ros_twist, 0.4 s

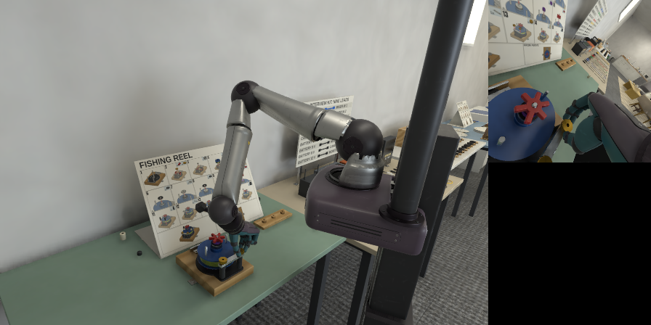R 351 49 104, -2 -4 -100, -16 -99 4, 16, tips 9 31 123, 24 61 125, 7 62 125, -10 43 56, -22 42 51. Base. Camera 17 857 732, 36 -86 -35, -91 -41 6

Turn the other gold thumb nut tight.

twist: {linear: {x: 0.000, y: -0.001, z: 0.001}, angular: {x: 0.00, y: 0.00, z: 0.00}}
gripper: {position: 0.013}
thumb: {thumb_x: -0.037, thumb_y: -0.082, thumb_z: 0.038}
index: {index_x: 0.005, index_y: 0.043, index_z: 0.018}
middle: {middle_x: 0.003, middle_y: 0.039, middle_z: 0.018}
ring: {ring_x: 0.000, ring_y: 0.000, ring_z: 0.000}
little: {little_x: 0.000, little_y: 0.000, little_z: 0.000}
cmd_vel: {linear: {x: 0.000, y: 0.000}, angular: {z: 0.000}}
